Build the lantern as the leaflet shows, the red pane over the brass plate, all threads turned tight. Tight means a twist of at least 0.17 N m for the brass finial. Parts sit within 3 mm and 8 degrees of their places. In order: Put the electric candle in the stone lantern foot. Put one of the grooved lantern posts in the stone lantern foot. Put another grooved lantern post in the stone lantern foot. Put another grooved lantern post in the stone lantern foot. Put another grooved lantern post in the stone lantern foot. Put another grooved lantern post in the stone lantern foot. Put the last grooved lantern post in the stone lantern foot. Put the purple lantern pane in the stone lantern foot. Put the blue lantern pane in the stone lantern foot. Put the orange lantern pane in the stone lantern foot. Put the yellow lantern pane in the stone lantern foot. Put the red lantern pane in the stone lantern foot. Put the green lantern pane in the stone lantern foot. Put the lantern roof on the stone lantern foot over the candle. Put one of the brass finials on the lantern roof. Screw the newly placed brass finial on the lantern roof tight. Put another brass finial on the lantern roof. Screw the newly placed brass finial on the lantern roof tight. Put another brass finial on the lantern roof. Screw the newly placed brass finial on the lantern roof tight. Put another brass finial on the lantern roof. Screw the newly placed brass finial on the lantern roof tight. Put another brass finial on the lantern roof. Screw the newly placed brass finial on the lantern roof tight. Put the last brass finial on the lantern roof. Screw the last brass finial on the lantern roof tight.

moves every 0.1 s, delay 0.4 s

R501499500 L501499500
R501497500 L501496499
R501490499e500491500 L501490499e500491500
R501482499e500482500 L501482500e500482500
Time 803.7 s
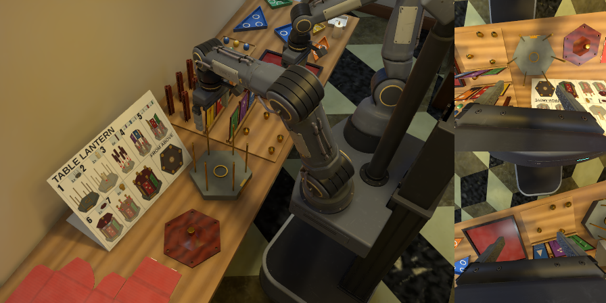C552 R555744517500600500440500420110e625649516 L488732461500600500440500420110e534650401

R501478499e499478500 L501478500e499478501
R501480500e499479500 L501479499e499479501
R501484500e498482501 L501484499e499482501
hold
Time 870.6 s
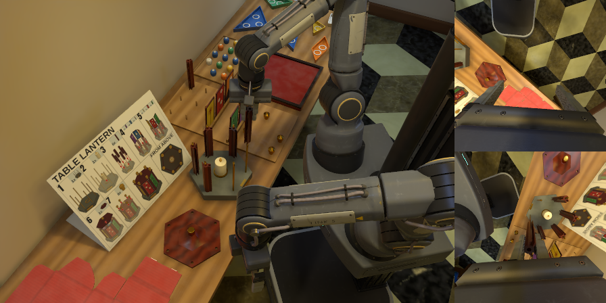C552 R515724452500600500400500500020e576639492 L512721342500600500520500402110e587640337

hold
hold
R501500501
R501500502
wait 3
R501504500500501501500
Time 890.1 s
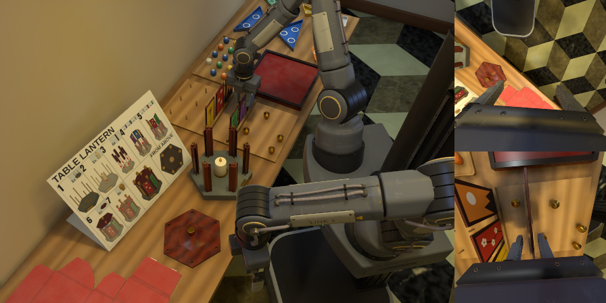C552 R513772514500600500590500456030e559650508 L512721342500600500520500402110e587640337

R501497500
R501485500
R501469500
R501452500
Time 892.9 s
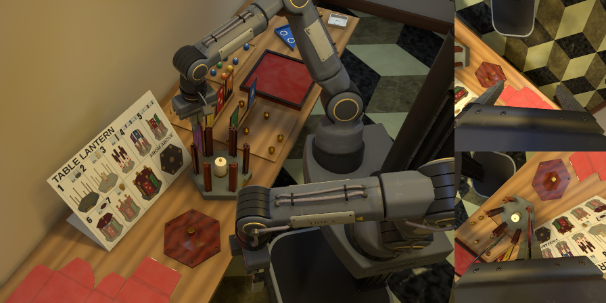C552 R478725443500600500414501450003e539650489 L512721341500600500520500402110e587640337

R501503500
R501501500
hold
hold
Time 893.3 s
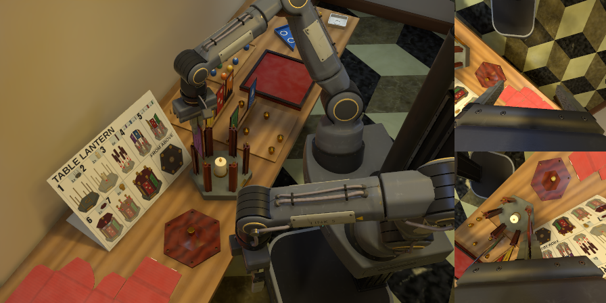C552 R478728443500600500413500450003e539650489 L512721342500600500520500402110e587640337

R502504499501500500500
R502508498
R502509499
R501507500
hold
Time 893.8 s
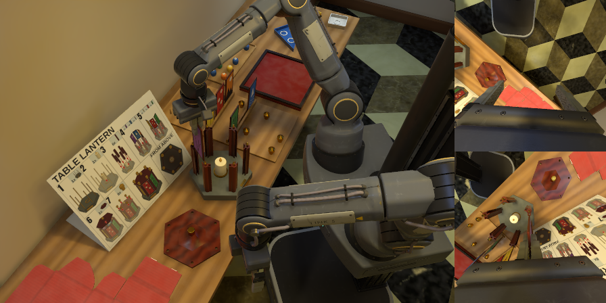C552 R478729443500600500413500450003e538651489 L512721342500600500520500402110e587640337

hold
hold
R501512501
R501526501
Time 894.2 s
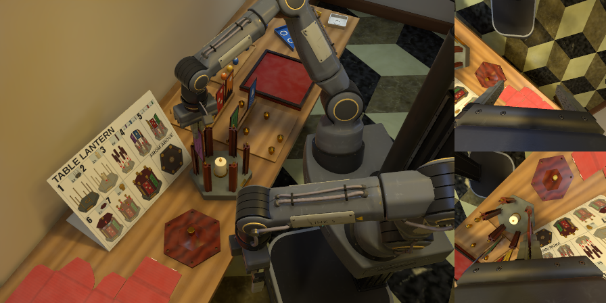C552 R478732442500600501413500450003e537651489 L512721342500600500520500402110e587640337

R501534500
R501536500e485512501
R501536500500500501500e484513501
R501537500e484513499
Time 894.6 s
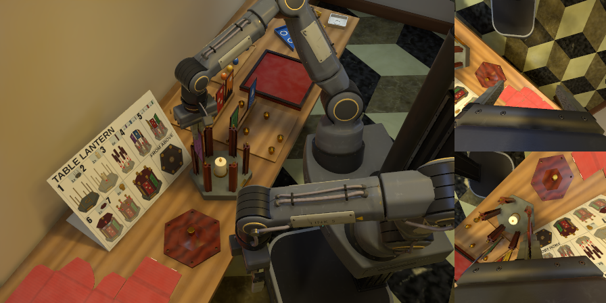C552 R478735443500600501413500450003e537652489 L512721342500600500520500402110e587640337

R501535500e484513497
R501533500e485514497
R501525500e488512498
R502517501
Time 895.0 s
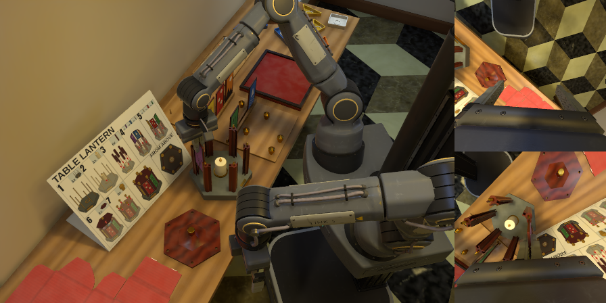C552 R478751443500600501413500450003e531656489 L512721342500600500520500402110e587640337

R501507501
hold
hold
R501499500501500500515
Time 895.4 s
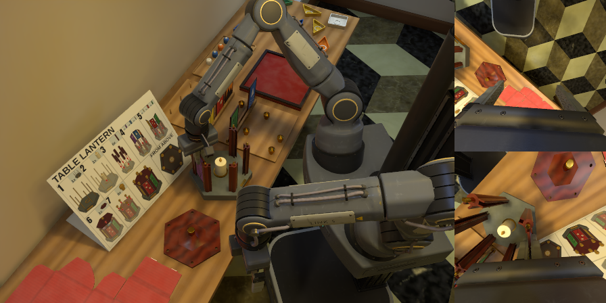C552 R478763442500600501413500450003e525662488 L512722342500600500520500402110e587640337

hold
hold
hold
hold
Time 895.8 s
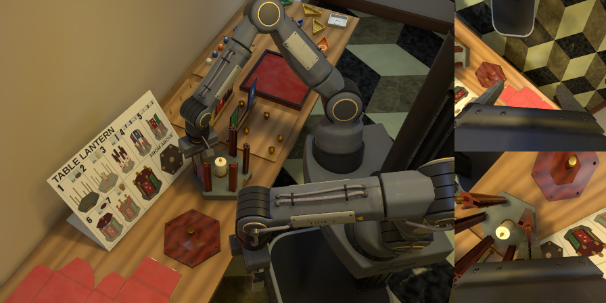C552 R478766443500600501413500450003e524663488 L512721342500600500520500402110e587640337

hold
R501492500
R501478500
R501460501
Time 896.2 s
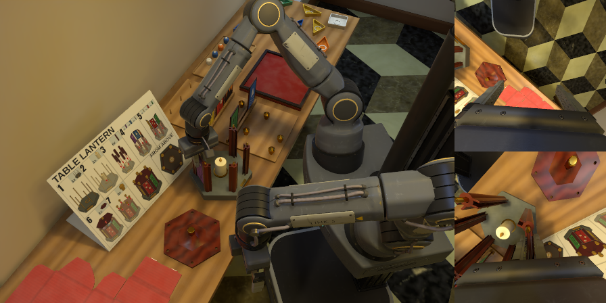C552 R478766443500600501413500450018e524663488 L512721342500600500520500402110e587640337

R502445503500501500500
R509448516500505500512
R519465536499511500500
R526486552499516500500e542482521
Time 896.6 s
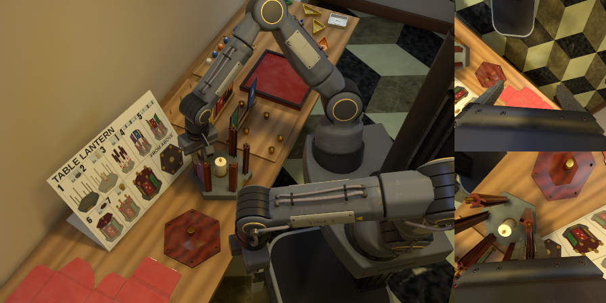C552 R478760443499600501413500450018e525661488 L512722342500600500520500402110e587640337

R529498557500518500500e541485518
R530503559500518499500
R530504559500518499500
R530503558500518500500
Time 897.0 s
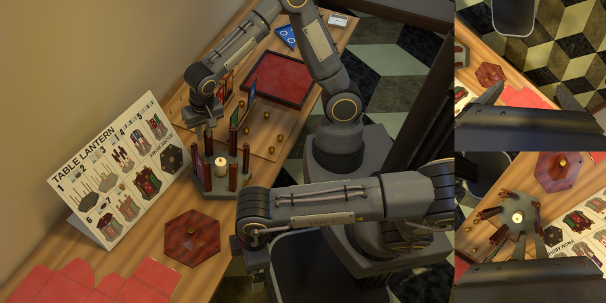C552 R483742453499600501408499460018e540651492 L512722341500600500520500402110e587640337

R530503557500519500500
R529503558500519500500
R530504560500518500500
R530504559500518499500
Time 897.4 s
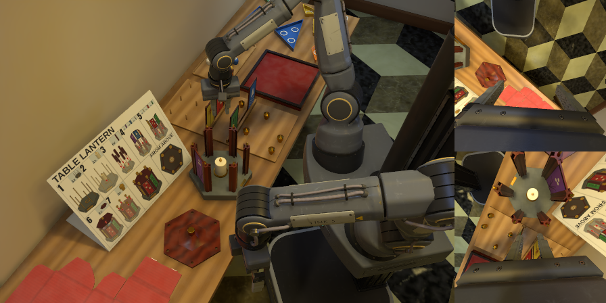C552 R494743475500600500401500483030e558644498 L512721342500600500520500402110e587640337

R530503559500518499500
R529506558501518500500
R528512555501517500500
R522518542500513500500
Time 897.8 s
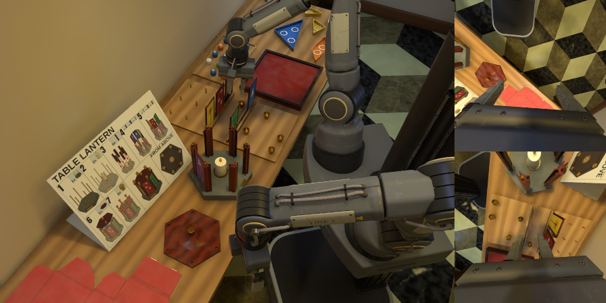C552 R508745503499600500401499513030e570641496 L512721342500600500520500402110e587640337

R514524525500508500500
R507523511501504500500
R503515503
R502507500
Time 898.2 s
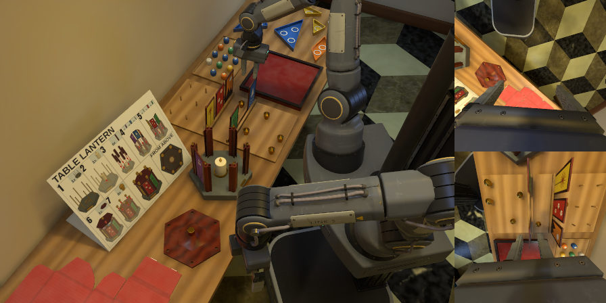C552 R520749527500600500408500538030e572640496 L512721342500600500520500402110e587640337

R501503500500500500500
R501501500
hold
hold
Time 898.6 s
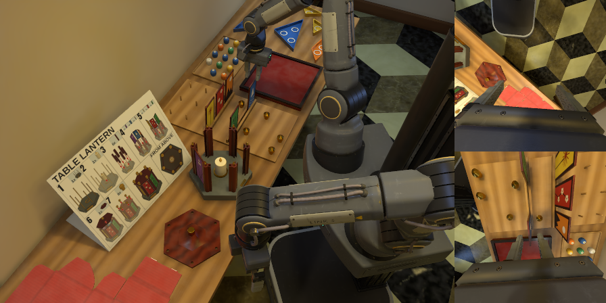C552 R522758532500600500410500543030e568643501 L512721342500600500520500402110e587640337

hold
hold
hold
R500499499
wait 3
R501508500
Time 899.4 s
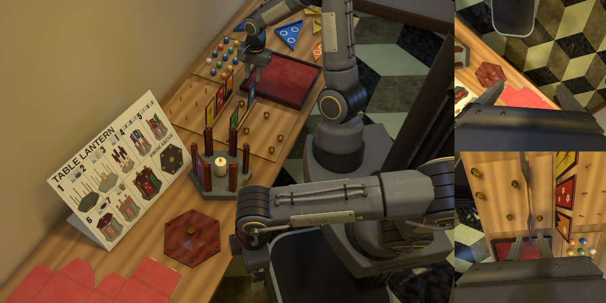C552 R522758532500600500410500543030e568644501 L512721342500600500520500402110e587640337

R500517500
R500523500
R501523500e490511514
R502522500
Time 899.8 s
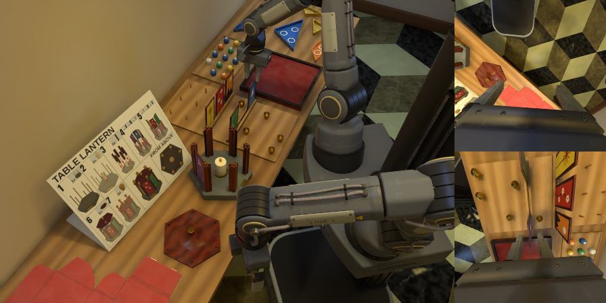C552 R522759532500600500410500543030e567644501 L512721342500600500520500402110e587640337

R502517500500500500470
R501509500
R500503500
hold
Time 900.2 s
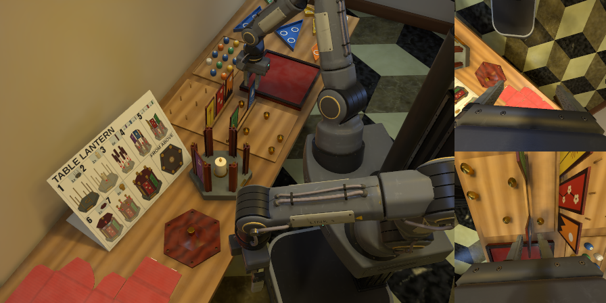C552 R522769532500600500410500543030e563647506 L512721342500600500520500402110e587640337

hold
hold
R501496499
R501485499
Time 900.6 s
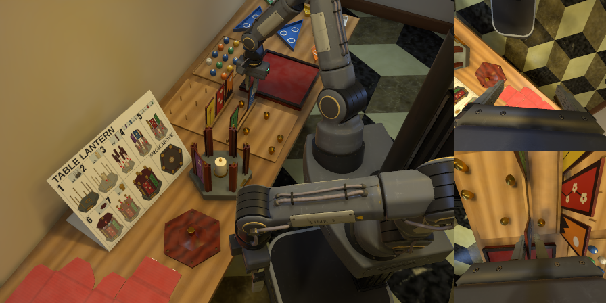C552 R522773532500600500410500543010e560650509 L512721342500600500520500402110e587640337

R501471500
R501454500
R501442499
R501437499
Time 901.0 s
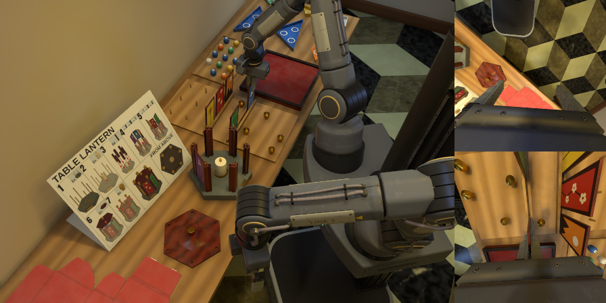C552 R522772532500600500410500543003e561650508 L512721342500600500520500402110e587640337

R501438499500499500500
R498439495500494500500
R494442488500485500500
R485458474500469500500
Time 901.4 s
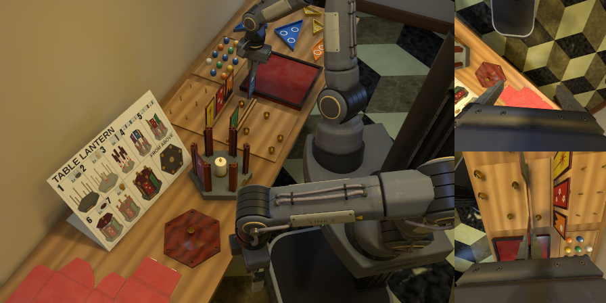C552 R522751532500600500410500543003e570642500 L512721342500600500520500402110e587640337

R478477462499454499500
R474491457499447499500
R474497456500445500500
R474498456500446500500
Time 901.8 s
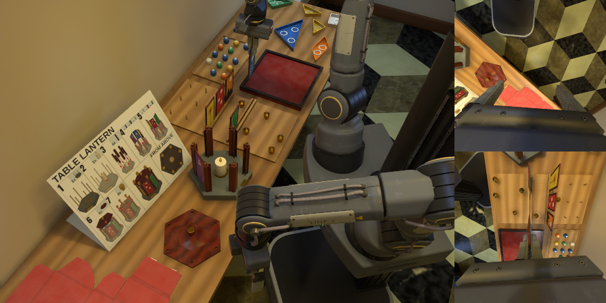C552 R519726529499600501404499528003e580637490 L512721342500600500520500402110e587640337

R474498455500445500500
R475498457499446500500
R475498456499446500500
R474498457500447501500
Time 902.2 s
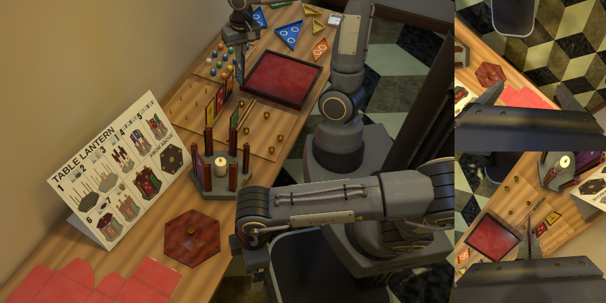C552 R508722510500600500412500452003e580638490 L512721342500600500520500402110e587640337

R473498455500445501500
R474498456500445500500e468511510
R475498457499446500500
R476498459499449500500
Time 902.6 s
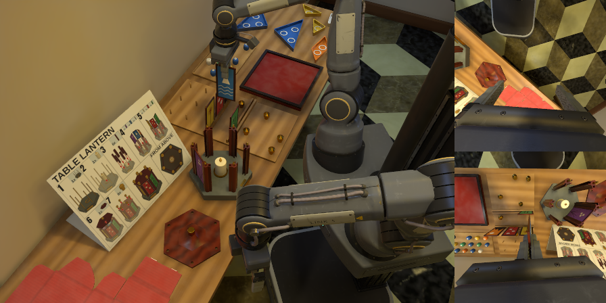C552 R497722491500600500474500403003e573640494 L512721342500600500520500402110e587640337

R477499460500451500500
R483507470500463501500
R490514481500476501500
R496513491499488501500
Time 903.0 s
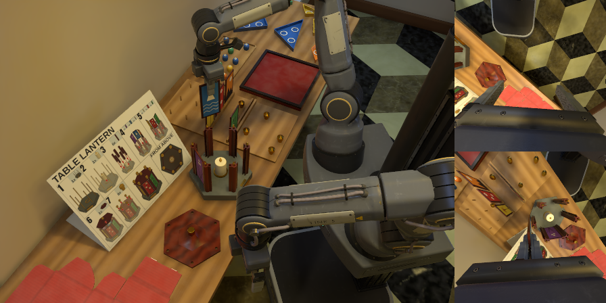C552 R485721473500600500552500415003e559644498 L512721342500600500520500402110e587640337

R499510497
R501507500500500500500
R501505501
R501504500
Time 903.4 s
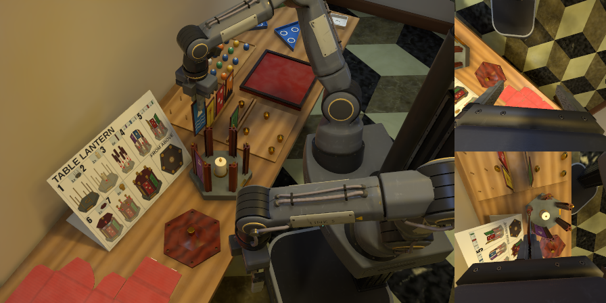C552 R478725461500600500586500449003e547649497 L512722342500600500520500402110e587640337

R501504500
hold
R501501501
hold
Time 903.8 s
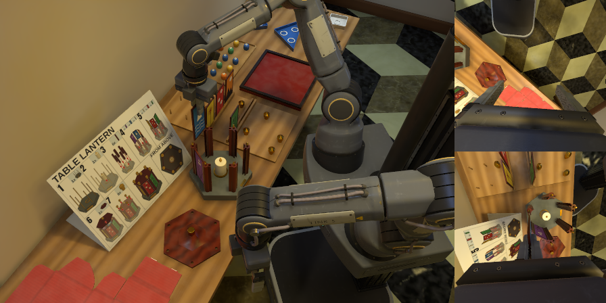C552 R478728461500600500587500450003e545650498 L512721342500600500520500402110e587640337

R502500500
hold
hold
R502503500
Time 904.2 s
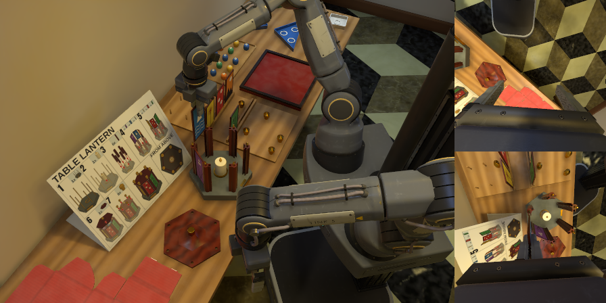C552 R478729461500600500586500450003e545650498 L512721342500600500520500402110e587640337

R502507500
R502509500
R501507500
hold
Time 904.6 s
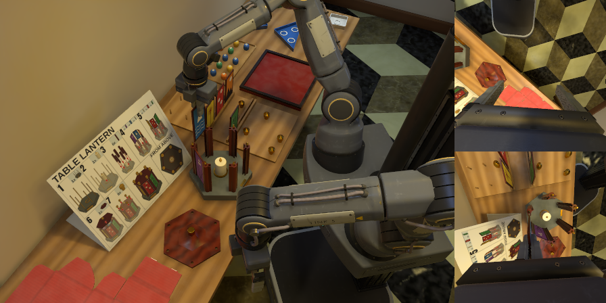C552 R478729461500600500586500450003e545650498 L512721342500600500520500402110e587640337

hold
hold
hold
R501513500
